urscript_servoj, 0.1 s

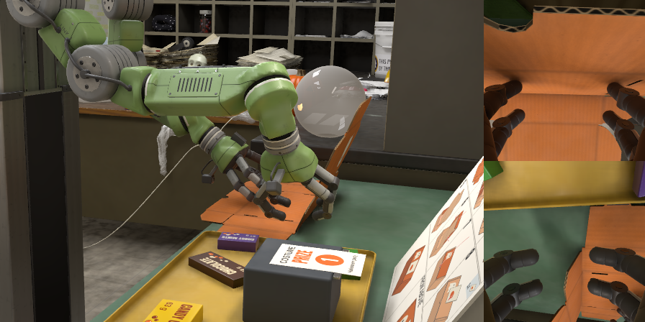R joints 4 8 24 62 59 -104 -150, 568 -121 50, 16 43 -89, -99 6 -15, 48, tips 18 -32 131, 18 32 130, -18 32 130, -18 -31 131. L joints -34 -29 9 100 -34 -46 -18, 443 94 30, 82 1 -57, -1 100 0, 92, tips 18 54 147, 18 -54 146, -18 -54 146, -18 55 147. Torso joints 771. Base. Camera 798 -1128 369, -32 92 -22, 94 33 3
servoj([0.0703, 0.1356, 0.4228, 1.0862, 1.0297, -1.8231, -2.6141]) # right
rq_move(158) # right
set_thumb([0.018, -0.032, 0.131]) # right
set_index([0.018, 0.032, 0.130]) # right
set_middle([-0.018, 0.032, 0.130]) # right
set_ring([-0.018, -0.031, 0.131]) # right
servoj([-0.5902, -0.5129, 0.1637, 1.7489, -0.5959, -0.8114, -0.3090]) # left
rq_move(69) # left
set_thumb([0.018, 0.054, 0.147]) # left
set_index([0.018, -0.054, 0.146]) # left
set_middle([-0.018, -0.054, 0.146]) # left
set_ring([-0.018, 0.055, 0.147]) # left
set_torso([0.771])
set_base([0.000, 0.000, 0.0000])

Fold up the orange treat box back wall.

servoj([0.0055, 0.1278, 0.3875, 1.0782, 0.9029, -1.7523, -2.6033]) # right
set_ring([-0.018, -0.032, 0.130]) # right
servoj([-0.5846, -0.5043, 0.1572, 1.7322, -0.5988, -0.8029, -0.3106]) # left
rq_move(53) # left
set_thumb([0.020, 0.055, 0.147]) # left
set_index([0.018, -0.060, 0.146]) # left
set_middle([-0.018, -0.055, 0.146]) # left
set_ring([-0.018, 0.054, 0.147]) # left
set_base([0.000, 0.000, -0.0002])
